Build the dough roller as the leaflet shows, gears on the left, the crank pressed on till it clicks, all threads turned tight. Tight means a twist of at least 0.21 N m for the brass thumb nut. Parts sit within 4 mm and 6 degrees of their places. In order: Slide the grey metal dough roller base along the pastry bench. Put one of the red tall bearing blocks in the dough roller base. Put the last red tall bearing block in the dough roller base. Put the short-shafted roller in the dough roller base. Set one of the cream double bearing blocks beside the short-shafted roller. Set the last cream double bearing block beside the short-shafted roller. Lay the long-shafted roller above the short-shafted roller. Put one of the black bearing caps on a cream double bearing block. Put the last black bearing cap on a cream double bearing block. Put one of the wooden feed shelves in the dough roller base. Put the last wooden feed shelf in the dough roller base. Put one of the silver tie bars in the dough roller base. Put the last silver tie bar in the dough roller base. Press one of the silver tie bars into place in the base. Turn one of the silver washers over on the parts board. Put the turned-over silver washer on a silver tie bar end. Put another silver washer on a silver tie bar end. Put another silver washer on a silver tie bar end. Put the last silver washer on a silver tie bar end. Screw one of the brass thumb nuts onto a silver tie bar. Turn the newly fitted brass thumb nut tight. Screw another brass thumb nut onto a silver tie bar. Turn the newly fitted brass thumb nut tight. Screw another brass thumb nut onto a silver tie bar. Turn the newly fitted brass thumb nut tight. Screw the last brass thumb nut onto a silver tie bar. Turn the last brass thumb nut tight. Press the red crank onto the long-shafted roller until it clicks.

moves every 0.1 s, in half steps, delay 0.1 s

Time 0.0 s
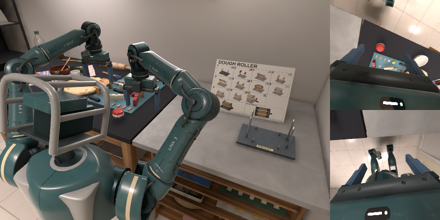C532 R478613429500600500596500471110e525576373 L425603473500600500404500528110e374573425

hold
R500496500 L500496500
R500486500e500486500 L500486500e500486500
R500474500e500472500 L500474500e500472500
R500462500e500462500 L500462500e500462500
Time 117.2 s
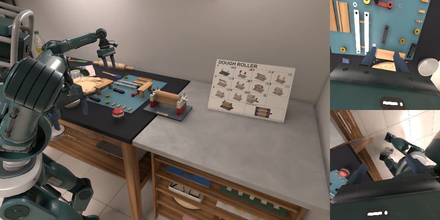C532 R415617411500600500446500416110e439547342 L410630583518598489446500416050e337592551

hold
hold
hold
L511524497500500500484
L520550493500502500500
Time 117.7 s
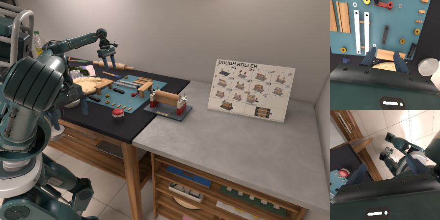C532 R415617411500600500446500416110e439547342 L410630583517598489446500416050e337592552

L515570492
L506578497
L500582500
L499582502
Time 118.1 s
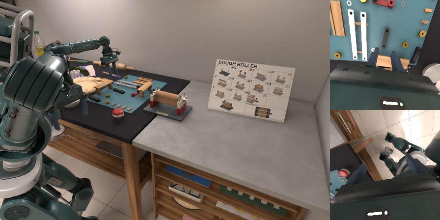C532 R415617411500600500446500416110e439547342 L413643581517598489445500416034e338595552

L500578500
L500574500
L500562500
L500546500
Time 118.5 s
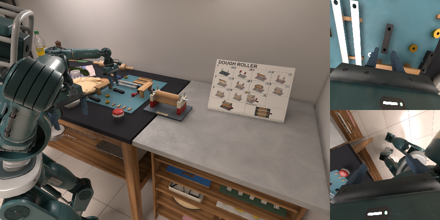C532 R415617411500600500446500416110e439547342 L413661581517598489445500416034e338599552

L501534498
L500526500
L500514500
L500506500
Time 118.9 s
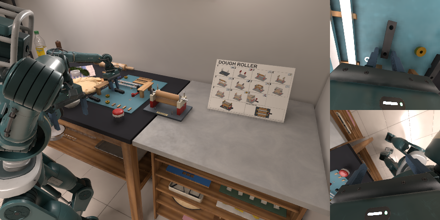C532 R415617411500600500446500416110e439547342 L413669581517598489445500416034e338601552

hold
hold
L500498500500500500466
hold
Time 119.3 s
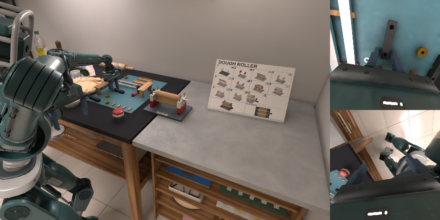C532 R415617411500600500446500416110e439547342 L413670581517598489445500416034e339601552

hold
hold
hold
hold
L500478500
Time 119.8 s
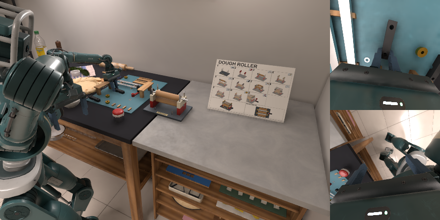C532 R415617411500600500446500416110e439547342 L413670581517598489445500416019e339601552

L500454500e498484499
L500434500e494480499
L500422500e498478499
L500408500
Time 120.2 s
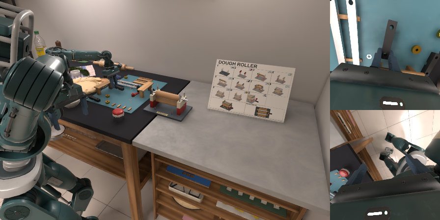C532 R415617411500600500446500416110e439547342 L413661581517598489445500416019e337599552

L501398498
L506392494499496502500
L514402487501490503500
L532430474501478503500
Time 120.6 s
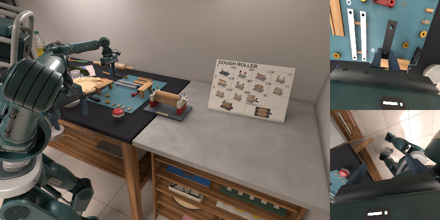C532 R415617411500600500446500416110e439548342 L413640581517598489446500416019e338594552

L549460460500468504500
L553486453500466504500
L555496453501464503500
L553500453501464503500
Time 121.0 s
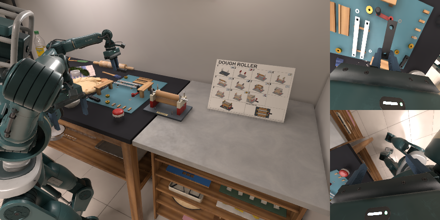C532 R415617411500600500446500416110e439548342 L422629573516598493465499406019e344590552

L555500453501464503500
L555500453501462503500
L555500453501462503500e546478491
L555500453500464500500
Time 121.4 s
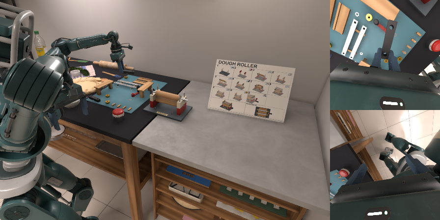C532 R415617411500600500446500416110e439548342 L434629563515599498492499400019e353587551

L553498452500464500500
L552500455502464501500
L553500456502464501500
L554500454500464500500
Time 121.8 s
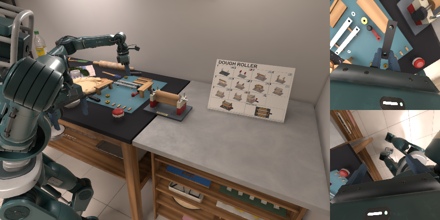C532 R415617411500600500446500416110e439547342 L446629553514599503519500402019e363583548

L553500452501462498500
L553500452503462499500
L554500454503464499500
L554500454502464496500
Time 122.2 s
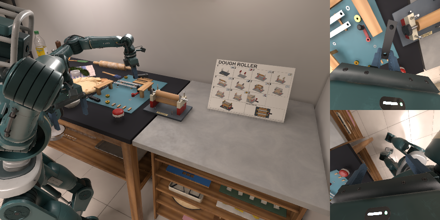C532 R415617411500600500446500416110e439547342 L457629542513599508546501411019e376581543

L554500454502464496500
L555500453502464496500
L553500452502464496500
L553500453503464495500
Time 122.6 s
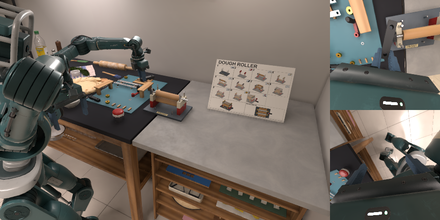C532 R415617411500600500446500416110e439547342 L469629532512599512568501427019e389579535

L552500455503464495500
L551502457502466496500
L543506462502472496500
L525518479501484498500
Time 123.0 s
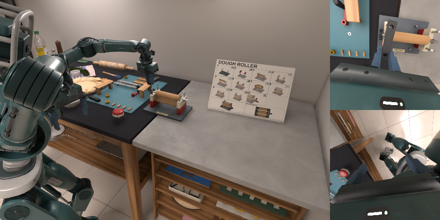C532 R415617411500600500446500416110e439547342 L481629522510598517585500448019e401579523

L508526493501494498500
L500518500
hold
L500500500
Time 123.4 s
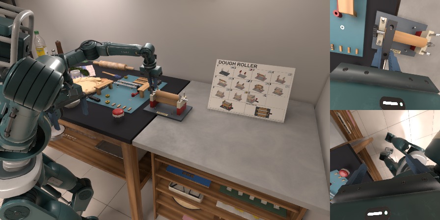C532 R415617411500600500446500416110e439547342 L484634519510598518589499454019e404581520

hold
L498502504
L493506517499500502500e494496506
L487510532
L487508532
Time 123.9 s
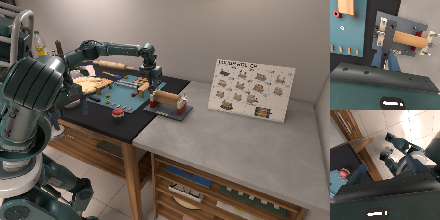C532 R415617411500600500446500416110e439547342 L483634521510598518589500454019e403581521

L490506522
L494502511
hold
hold
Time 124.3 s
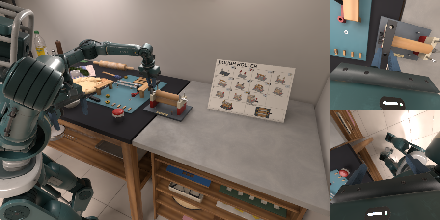C532 R415617411500600500446500416110e439547342 L481636526509598518589500454019e401581524

hold
L502506501499500502500
L502512501
L500514500
L500510500
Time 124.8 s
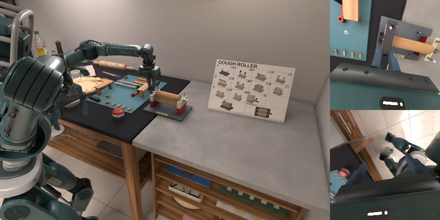C532 R415617411500600500446500416110e439547342 L481637526509598517589500454019e402582523

L499506502
hold
L500500500
hold
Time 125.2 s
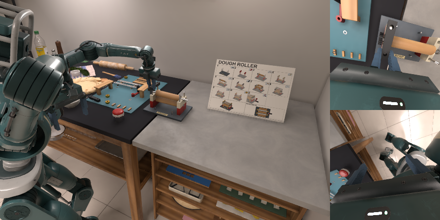C532 R415617411500600500446500416110e439547342 L481639526509598518589500454019e402583524

L500500500
L500506500
L500514500
L500518500
L500516500
hold
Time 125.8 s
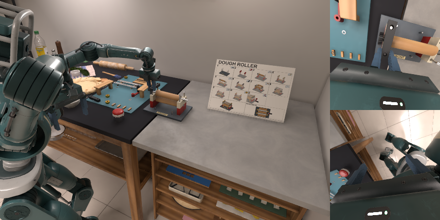C532 R415617411500600500446500416110e439547342 L481641526509598518589500454019e402584524

hold
hold
L500508500
L500516500
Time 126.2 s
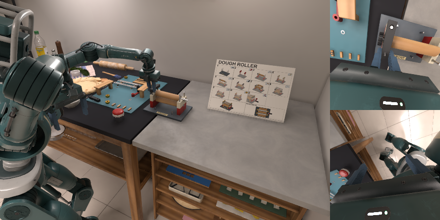C532 R415617411500600500446500416110e439547342 L481642526509598518589500454019e402584524

L499518502
L500516500
L500516500
L500516500
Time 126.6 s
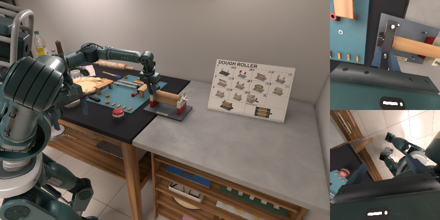C532 R415617411500600500446500416110e439547342 L481646526509598518589500454019e402586525

L500510500
hold
hold
L500504500499500502510
L500504500499500502506
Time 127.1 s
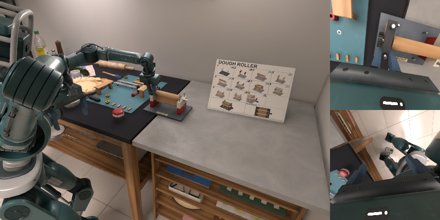C532 R414617411500600500446500416110e439547342 L481647526509598518589500454019e402587525

hold
hold
hold
L500500500
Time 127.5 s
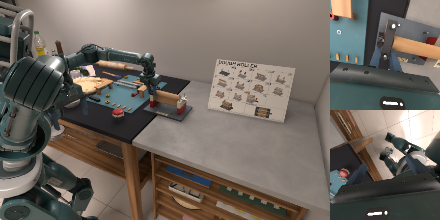C532 R415617411500600500446500416110e439547342 L481648526508598518589501454025e402587525

hold
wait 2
L500478500
L500454500
L497434501
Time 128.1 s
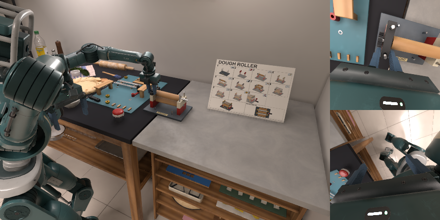C532 R415617411500600500446500416110e439547342 L481645526508598518589501454025e402586524

L490426506500496500500
L465438527503486499500
L436462547504476500500
L417482560504470500500
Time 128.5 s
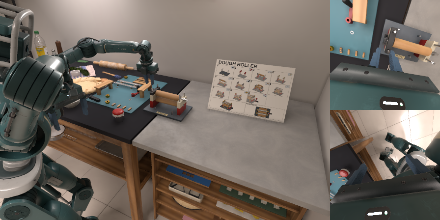C532 R415617411500600500446500416110e439547342 L476631530508598520592501461025e399580526

L414494562507468499500
L413500564507468499500
L413502564506468501500e429490539
L411500563506468501500
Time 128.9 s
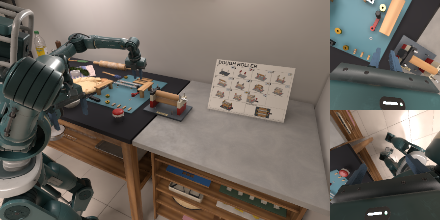C532 R415617411500600500446500416110e439547342 L457630544503597526599501483025e383577537

L411498563506466501500
L411500563506468501500
L411500563506468501500
L412500562506468501500
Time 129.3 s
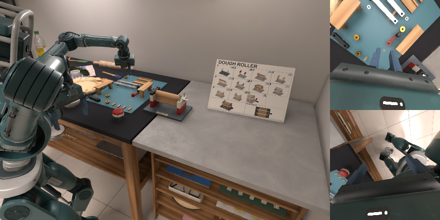C532 R415617411500600500446500416110e439547342 L438630558496595530600502508025e367576545

L412498562506468501500
L422500556506470501500
L432500550504474500500
L450500534504482500500e461506504
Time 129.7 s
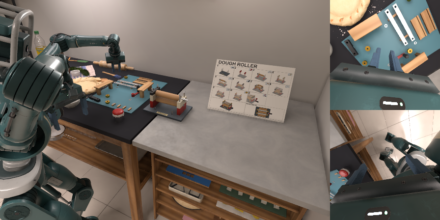C532 R415617411500600500446500416110e439547342 L420630570489594533595501531025e353580549

L467500523504488500500
L484498512502494501500
hold
hold
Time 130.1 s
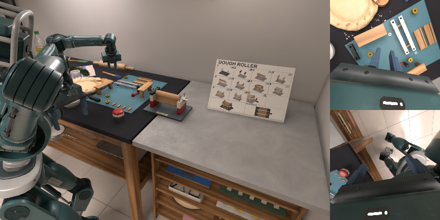C532 R415617411500600500446500416110e439547342 L414629575486593533592500538025e347581550

L501500498
hold
B501498502
B502495506
B504491510
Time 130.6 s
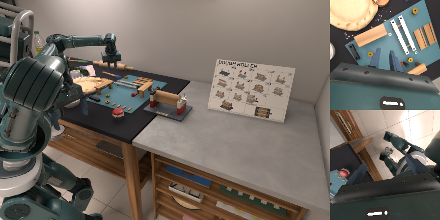C532 R415617411500600500446500416110e439547342 L414629575486593533592500538025e347581549

B506487514
B508483518
B509479522
B511476525
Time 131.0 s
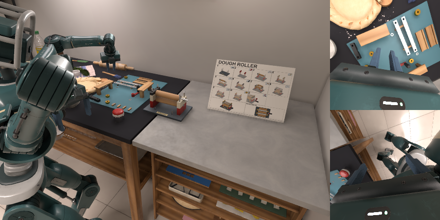C532 R419617410500600500449500414110e446547341 L412629573485593533591500542025e346581545

B513473529
B514471532
B515469534
B516467536
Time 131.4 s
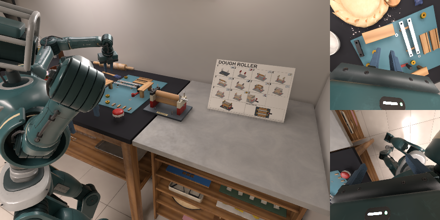C532 R430617407500600500457500410110e462547341 L408629569482593531587500549025e345581536

B516465538
B517464540
B518462541
B518462542
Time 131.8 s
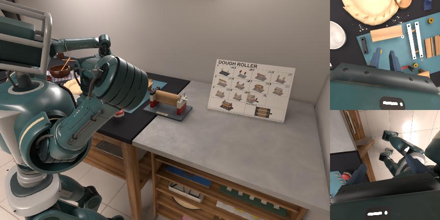C532 R443617405500600500467500405110e483547343 L403629564479593529581500559025e344581523

B518462541
B518463540
B518464540
B517464540
